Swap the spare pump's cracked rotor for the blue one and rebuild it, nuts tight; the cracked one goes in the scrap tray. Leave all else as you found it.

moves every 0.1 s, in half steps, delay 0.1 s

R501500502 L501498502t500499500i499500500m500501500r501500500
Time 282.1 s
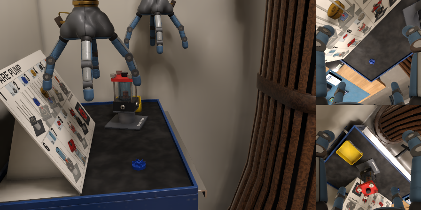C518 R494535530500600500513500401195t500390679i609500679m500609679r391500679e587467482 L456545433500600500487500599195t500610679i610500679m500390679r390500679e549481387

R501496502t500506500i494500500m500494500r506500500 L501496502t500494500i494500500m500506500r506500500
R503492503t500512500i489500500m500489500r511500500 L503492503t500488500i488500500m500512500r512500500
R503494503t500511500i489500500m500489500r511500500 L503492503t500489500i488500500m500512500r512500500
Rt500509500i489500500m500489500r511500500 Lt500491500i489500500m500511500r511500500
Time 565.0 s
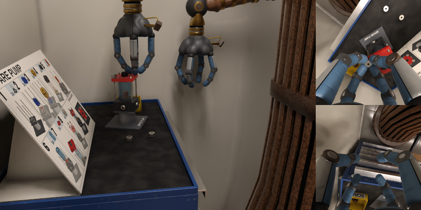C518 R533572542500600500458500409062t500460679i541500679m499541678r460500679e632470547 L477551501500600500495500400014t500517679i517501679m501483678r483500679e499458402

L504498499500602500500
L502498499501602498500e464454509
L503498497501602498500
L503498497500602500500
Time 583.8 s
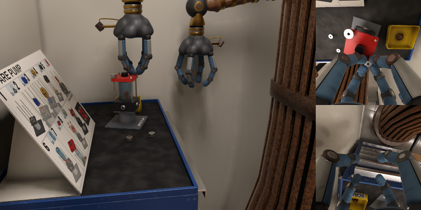C518 R533572542500600500458500409062t500460679i541500679m499541678r460500679e632470547 L477551501500600500428500569013t500517679i517498678m498483678r484502679e480429411

L503498497500590500500t500501500i501503501m502499500r499498500
L501494496500524500500i502504500m503498500r498497500e497490505
L501492498500446500500t500501499i503504500m502497500r498498499
L500490500502408501500t500501499i504504500m501497500r498499500
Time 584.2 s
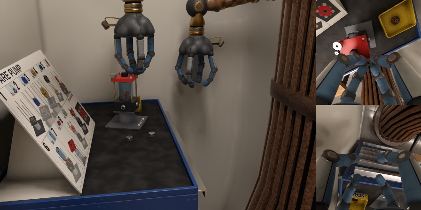C518 R533572542500600500458500409062t500460679i541500679m499541678r460500679e632470547 L477550501500600500456500590018t500520680i518497678m499482678r482501679e478424413

L501492498502402501500t500505499i506503500m500495500r494500500e510526480
L502494499500402500500i505502501e510524484
L504498499500400500500t500503500i502500501
L504502499500400500500t500498500m500501501r502499500
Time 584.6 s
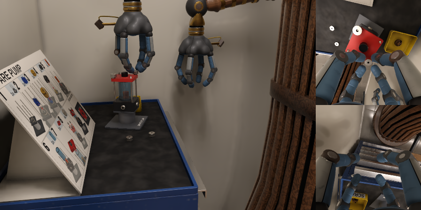C518 R533572542500600500458500409062t500460679i541500679m499541678r460500679e632470547 L477549501500600500406500535027t500524679i524501678m500477678r477501679e480430409

L504506499500398500500t500495500i496499500m500504501r505499500e522540489
L503508497500398500500t500495500i495500500
L502508499499422502500t500495500i495500500m500506500r506500500
L502504499499464502500t500495500i495500500m500506500r506500500
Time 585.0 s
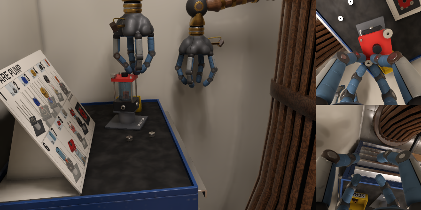C518 R533572542500600500458500409062t500459679i541500679m499541678r460500679e632470547 L477551501500600500408500462019t500519679i521500679m500480679r481500679e485439406

L502500499500492500500t500500499i495500500m500506500r503500500
Lt500498499i497500499m500504498r503501498
L503500497t500495497i493500496m500508495r508501495
L503500497500524500500t500491496i489500493m500511493r512501493
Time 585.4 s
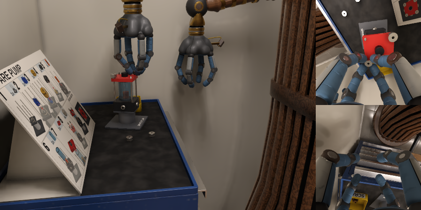C518 R533572542500600500458500409062t500460679i541500679m499541678r460500679e632470547 L477551501500600500412500453016t500519679i518500680m500483680r482500680e486441405

L503500497500564500500i490500494r511500494e482472512
L502498499500590500500i492500496m500509495r510500495
L502498499500600500500i492502495m502510494r511498494
L502498499500600500500i491504495m504511494r512496494e481460518
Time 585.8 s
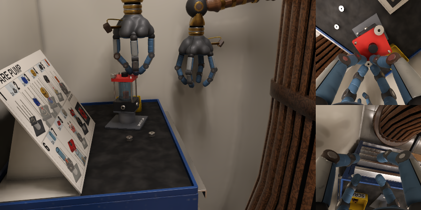C518 R533572542500600500458500409062t500460679i541500679m499541678r460500679e632470547 L477551501500600500400500502013t500517679i517497678m497484679r484503679e484437407

L503496497502600501500t500494497i493507496m507509495r510494495
L503496497500602500500t500493496i492510496m509510495r510492495
L501496496500602500500t500493496i490513495m510510495r509489495e486464521
L499496498500600500500m510509496
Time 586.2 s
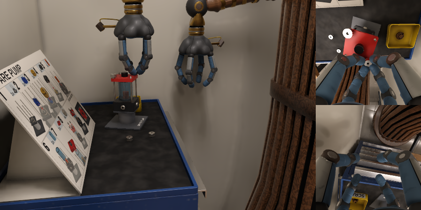C518 R533572542500600500458500409062t500460679i541500679m499541678r460500679e632470547 L477551501500600500430500571013t500518679i518495678m496485678r485502678e480429411

L501498498500570500500m509510494
L499498498502530501500t500492496m510508495
Lr508498496
hold
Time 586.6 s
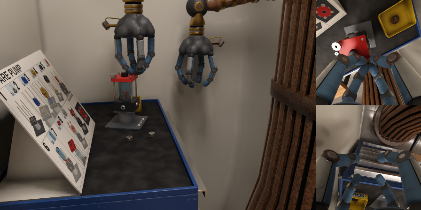C518 R533572542500600500458500409062t500460679i541500679m499541678r460500679e632470547 L478551501500600500464500593013t500518679i517495678m497485678r485498678e478424413

Li491505495m504507496r506498497
Lt500496498i496504498m501504498r503499498
Lt500501500i501500500m496500500r500500499
L501478498500498500500i502501500m497500500r499500500
L501450496500496500500i501501501r501500500e486468490
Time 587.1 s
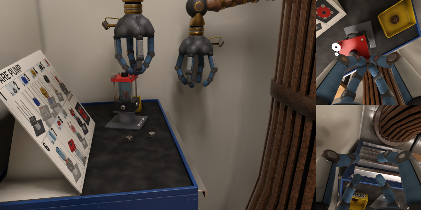C518 R533572542500600500458500409062t500460679i541500679m499541678r460500679e632470547 L477551501500600500464500593015t500518679i516494678m501483679r484498678e478424413

L499446467500468500500i501501500r500500499e486470459
L499466425500430500500t500505500i506502501m500493500r493501500e496492416
L496482400500408500500i507503500m501492500r491502500e507510390
L497494389501400498500i506504500r492502501e517518384
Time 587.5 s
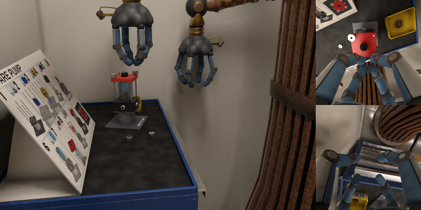C518 R533572542500600500458500409062t500460679i541500679m499541678r460500679e632470547 L476542494499600500442500581017t500520679i519496678m498483678r483498678e476419403

L496502391501396498500i503503500
L496510398500392500500t500501500
L497526410498388499500
L498550431498388499500m501499500
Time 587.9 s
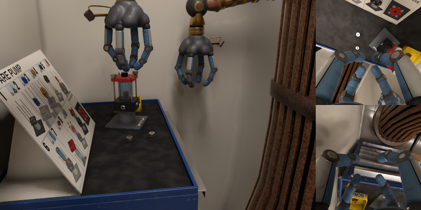C518 R533572542500600500458500409062t500460679i541500679m499541678r460500679e632470547 L475543468500600501400500505029t500524679i524500678m499476679r476500678e485429372

L499574456498388499500e563588465
L500598477498388499500e568600493
L501610490499390502500e574606511
L502612492499394502500e577602521
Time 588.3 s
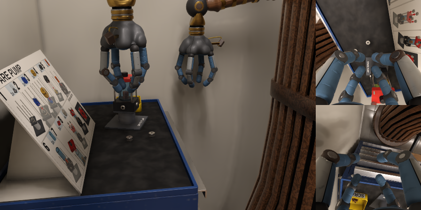C518 R533572542500600500458500409062t500460679i541500679m499541678r460500679e632470547 L474558459501600500424501435030t500525679i524500678m500475679r476500678e496444367

L504600493499410502500e569586527
L503580495499442502500
L502560499499470502500
L502550499499488502500
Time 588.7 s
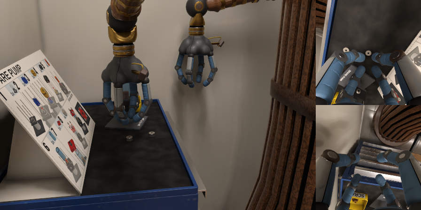C518 R533572542500600500458500409062t500460679i541500679m499541678r460500679e632470547 L474579458501600500479500402030t500525679i524500678m500475679r476500678e510463372

L502540501
hold
L502504499
L502498499
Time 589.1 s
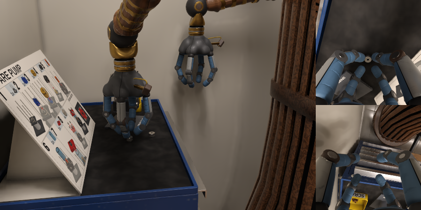C518 R533572542500600500458500409062t500460679i541500679m499541678r460500679e632470547 L474588458501600500485500401030t500525679i524500678m500475679r476500678e513466376

hold
hold
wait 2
L502500501
hold
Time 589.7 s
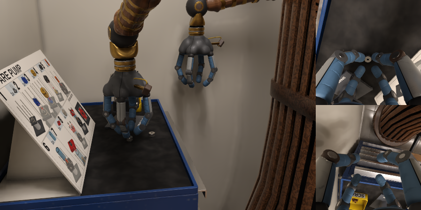C518 R533572542500600500458500409062t500460679i541500679m499541678r460500679e632470547 L474588458500600500484500401030t500525679i524500678m500475679r476500678e513466376

L502498501
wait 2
L504508499
L504520499
L504524499
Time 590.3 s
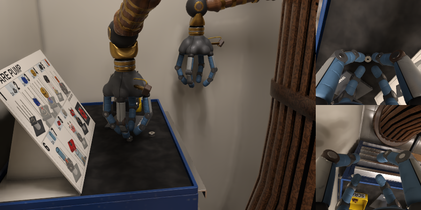C518 R533572542500600500458500409062t500460679i541500679m499541678r460500679e632470547 L474588458500600500484500401030t500525679i524500678m500475679r476500678e513467377

L503520497t500497499i499500500m500501500r501500500
L502510499499496502500t500494499i496500500m500504500r504500500
L502502499499494502500
L502500499500496500500t500496500i496500500m500505500r504500500
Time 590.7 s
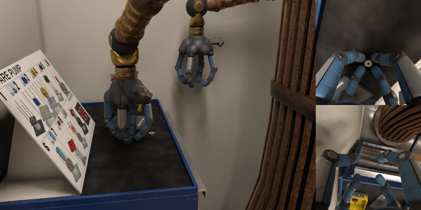C518 R533572542500600500458500409062t500460679i541500679m499541678r460500679e632470547 L474593458500600500486500401026t500522679i523500678m500476679r477500679e514468379

Lt500496500i496500500m500505500r504500500
Lt500496500i496500500m500505500r504500500
Lt500496500i496500500m500505500r505500500
L502496499t500501500i495500500m500500499r505500500
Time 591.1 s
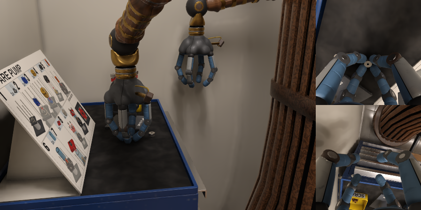C518 R533572542500600500458500409062t500460679i541500679m499541678r460500679e632470547 L474593458500600500487500401016t500517679i519500679m500481679r481500679e515469379

L502476499t500499499i498500499m500503498r502500499
L502450499500496500500t500495497i493500496m500509495r507500496e488484474
L502424499500468500500t500490495i488500492m500514493r512500492e501488465
L501410502500432500500t500489494i485500491m500516492r514500491e523506467
